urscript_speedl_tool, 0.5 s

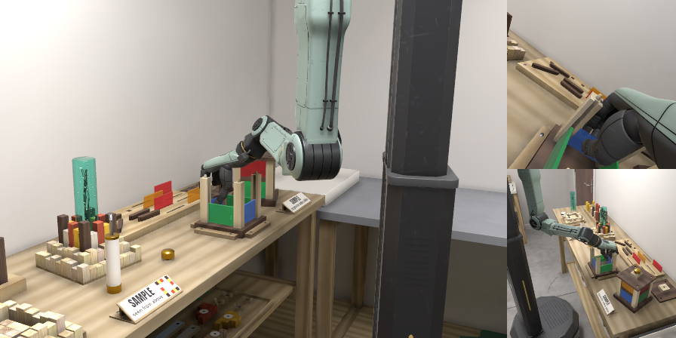R -109 416 1476, -15 99 8, -86 -17 47, 6, tips 19 42 148, 31 67 150, 8 68 150, -14 52 67. Base. Camera 467, 0 21 98, 100 -1 0

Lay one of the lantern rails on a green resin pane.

speedl(in_tool([0.000, 0.000, 0.000, 0.00, 0.00, 0.00]), a=5)
rq_move(218)
set_thumb([0.000, -0.003, 0.000])
set_index([-0.001, 0.009, 0.000])
set_middle([0.000, 0.007, 0.000])
set_ring([0.002, -0.006, 0.022])
set_base([0.000, 0.000, 0.000])
